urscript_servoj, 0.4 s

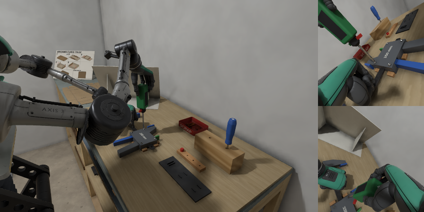R joints 67 8 -55 85 41 -83 25, 542 78 237, 3 -3 -100, 84 54 1, 36, tips 15 21 124, 21 71 125, 4 71 125, -13 71 121, -27 66 109. L joints 62 57 -89 102 41 -19 32, 514 133 41, 23 -17 -96, -75 60 -28, 0, tips 21 -44 81, 17 -51 125, 6 -43 74, -10 -40 66, -22 -38 59. Torso joints 340. Base. Camera 190 -629 508, 49 77 -40, 84 -53 0
servoj([1.1689, 0.1455, -0.9566, 1.4831, 0.7069, -1.4465, 0.4366]) # right
rq_move(160) # right
set_thumb([0.015, 0.021, 0.124]) # right
set_index([0.021, 0.071, 0.125]) # right
set_middle([0.004, 0.071, 0.125]) # right
set_ring([-0.013, 0.071, 0.121]) # right
set_little([-0.027, 0.066, 0.109]) # right
servoj([1.0856, 0.9960, -1.5574, 1.7755, 0.7165, -0.3274, 0.5521]) # left
rq_move(255) # left
set_thumb([0.021, -0.044, 0.081]) # left
set_index([0.017, -0.051, 0.125]) # left
set_middle([0.006, -0.043, 0.074]) # left
set_ring([-0.010, -0.040, 0.066]) # left
set_little([-0.022, -0.038, 0.059]) # left
set_torso([0.340])
set_base([0.000, 0.000, 0.0000])

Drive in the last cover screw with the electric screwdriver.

servoj([1.1605, 0.1504, -0.9597, 1.4790, 0.7053, -1.4391, 0.4333]) # right
rq_move(200) # right
set_thumb([0.018, 0.061, 0.109]) # right
set_index([0.020, 0.048, 0.118]) # right
set_middle([0.005, 0.059, 0.121]) # right
set_ring([-0.012, 0.066, 0.120]) # right
servoj([1.0855, 0.9859, -1.5684, 1.7594, 0.7244, -0.3277, 0.5453]) # left
set_thumb([0.022, -0.044, 0.081]) # left
set_index([0.016, -0.055, 0.126]) # left
set_ring([-0.010, -0.039, 0.066]) # left
set_base([0.000, 0.000, 0.0002])
